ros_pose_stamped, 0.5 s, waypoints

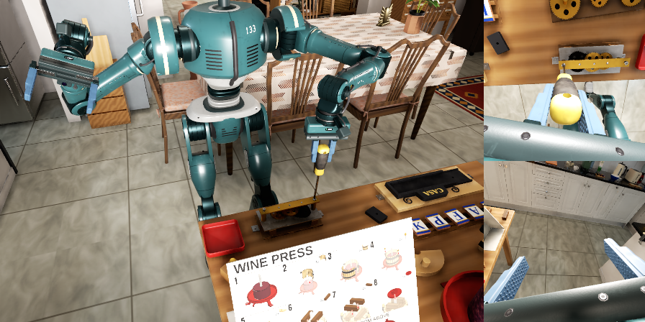R 402 -468 474, 90 -17 -41, 3 -90 43, 110. L 488 160 241, 2 -1 -100, -27 -96 1, 32. Base. Camera 1154 -261 816, -76 21 -61, 28 96 -1
right_pose: {position: {x: 0.4024, y: -0.4681, z: 0.4738}, orientation: {x: 0.830, y: 0.128, z: 0.511, w: 0.182}}
right_gripper: {position: 0.1100}
left_pose: {position: {x: 0.4877, y: 0.1598, z: 0.2408}, orientation: {x: 0.991, y: -0.134, z: 0.009, w: 0.006}}
left_gripper: {position: 0.0325}
base: {forward: 0.0000, left: 0.0000, turn_left: 0.000}

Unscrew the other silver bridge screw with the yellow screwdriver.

right_pose: {position: {x: 0.4023, y: -0.4681, z: 0.4738}, orientation: {x: 0.830, y: 0.128, z: 0.511, w: 0.182}}
left_pose: {position: {x: 0.4881, y: 0.1600, z: 0.2354}, orientation: {x: 0.982, y: 0.188, z: 0.009, w: 0.004}}
left_gripper: {position: 0.0000}
base: {forward: -0.0001, left: 0.0002, turn_left: 0.000}
